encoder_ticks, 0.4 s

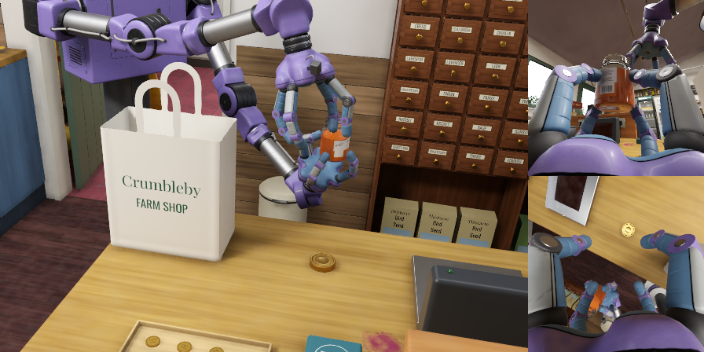R joints 83 -17 28 30 -110 -142, 859 -22 287, 35 5 -93, -91 -22 -36, 119, tips 0 -69 179, 69 0 179, 0 69 179, -69 0 178. L joints 37 -3 30 -47 97 128, 776 141 186, 51 -28 81, -84 -36 40, 71, tips 0 44 179, 46 -1 179, 1 -47 178, -42 0 177. Camera 1597 -889 732, -65 62 -44, 68 73 4
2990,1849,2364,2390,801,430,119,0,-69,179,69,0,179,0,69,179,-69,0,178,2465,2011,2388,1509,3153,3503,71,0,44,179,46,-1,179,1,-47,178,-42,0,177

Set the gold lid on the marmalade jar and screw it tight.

2868,1829,2375,2050,1118,521,119,0,-70,179,70,0,179,0,70,179,-69,0,178,2464,2056,2393,1562,3144,3495,57,0,12,164,1,3,155,1,-2,156,-3,-2,157
